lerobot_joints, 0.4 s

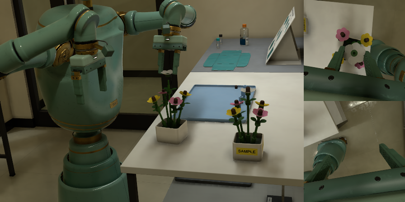R joints 162 87 -128 116 158 -142 85, 361 -441 1083, 0 0 -100, 0 -100 0, 110. L joints 104 6 -78 89 127 -99 23, 453 -101 1060, 0 -35 -94, -100 2 0, 44. Torso joints 284. Base. Camera 1047 -1428 1457, -42 84 -33, 90 42 -8
{"right_j1.pos": 161.5, "right_j2.pos": 86.9, "right_j3.pos": -128.4, "right_j4.pos": 116.1, "right_j5.pos": 158.4, "right_j6.pos": -141.6, "right_j7.pos": 85.5, "right_grip.pos": 100, "left_j1.pos": 103.7, "left_j2.pos": 6.1, "left_j3.pos": -77.8, "left_j4.pos": 88.7, "left_j5.pos": 126.7, "left_j6.pos": -99.1, "left_j7.pos": 22.9, "left_grip.pos": 40, "t1.pos": 283.6, "forward.pos": 0.0, "left.pos": 0.0, "turn_left.pos": 0.0}

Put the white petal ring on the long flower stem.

{"right_j1.pos": 161.5, "right_j2.pos": 86.9, "right_j3.pos": -128.4, "right_j4.pos": 116.1, "right_j5.pos": 158.4, "right_j6.pos": -141.5, "right_j7.pos": 85.4, "right_grip.pos": 100, "left_j1.pos": 102.7, "left_j2.pos": 6.6, "left_j3.pos": -78.1, "left_j4.pos": 89.6, "left_j5.pos": 125.2, "left_j6.pos": -98.3, "left_j7.pos": 22.7, "left_grip.pos": 31, "t1.pos": 283.6, "forward.pos": 0.0, "left.pos": -0.1, "turn_left.pos": 0.0}
